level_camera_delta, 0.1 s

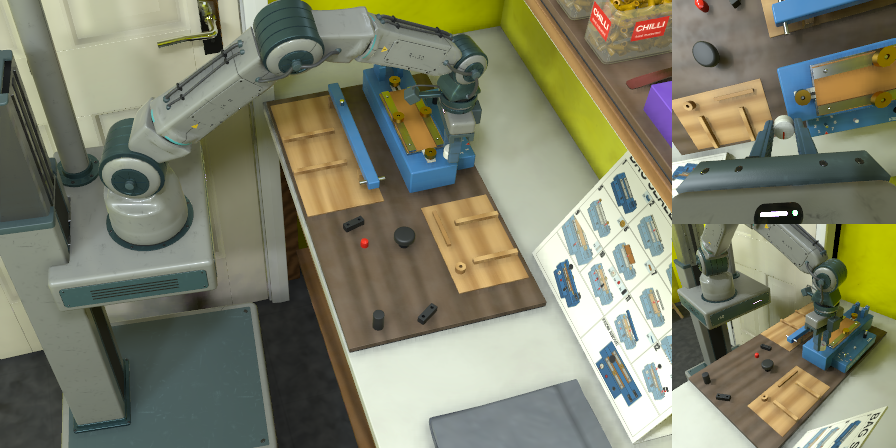R 221 1253 1262, 0 100 0, -13 0 99, 29. Camera 1383, 0 76 65, 100 0 0

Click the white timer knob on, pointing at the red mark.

R518509551500466500472
